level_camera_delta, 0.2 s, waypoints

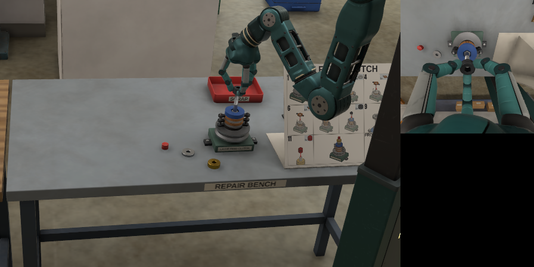R 196 897 1703, 0 100 0, 95 0 -31, 23, tips 0 -20 152, 19 11 152, -16 9 151. Base. Camera 1087, 5 53 85, 100 -9 0

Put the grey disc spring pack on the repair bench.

R493480499500499500485t500522488i472482481m524486484 B500500500
